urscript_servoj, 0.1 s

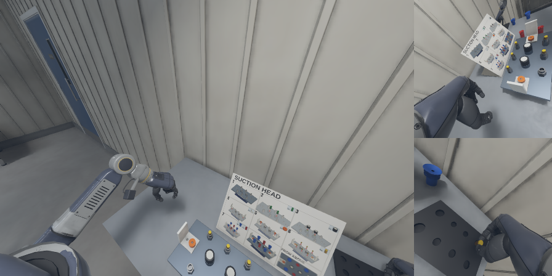R joints 83 46 -63 50 64 -48 -40, 442 -607 38, 0 0 -100, 98 -18 0, 1, tips 15 33 124, 16 55 125, 7 43 72, -10 40 63, -21 39 57. L joints 78 56 -72 102 84 -85 -44, 423 272 242, 0 0 -100, -50 87 0, 22, tips 15 -21 124, 15 -73 125, 6 -43 74, -10 -40 66, -21 -39 60. Torso joints 733. Base. Camera 120 21 766, 82 21 -54, 25 -97 0
servoj([1.4525, 0.8104, -1.0997, 0.8675, 1.1228, -0.8305, -0.6921]) # right
rq_move(252) # right
set_thumb([0.015, 0.033, 0.124]) # right
set_index([0.016, 0.055, 0.125]) # right
set_middle([0.007, 0.043, 0.072]) # right
set_ring([-0.010, 0.040, 0.063]) # right
set_little([-0.021, 0.039, 0.057]) # right
servoj([1.3662, 0.9728, -1.2602, 1.7877, 1.4711, -1.4847, -0.7647]) # left
rq_move(197) # left
set_thumb([0.015, -0.021, 0.124]) # left
set_index([0.015, -0.073, 0.125]) # left
set_middle([0.006, -0.043, 0.074]) # left
set_ring([-0.010, -0.040, 0.066]) # left
set_little([-0.021, -0.039, 0.060]) # left
set_torso([0.733])
set_base([0.000, 0.000, 0.0000])

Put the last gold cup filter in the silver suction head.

servoj([1.4862, 0.8314, -1.1013, 0.9589, 1.0863, -0.8978, -0.6201]) # right
rq_move(255) # right
set_thumb([0.016, 0.044, 0.120]) # right
set_index([0.018, 0.042, 0.121]) # right
set_middle([0.007, 0.043, 0.069]) # right
set_ring([-0.010, 0.040, 0.060]) # right
set_little([-0.020, 0.040, 0.054]) # right
set_base([0.000, 0.000, -0.0002])
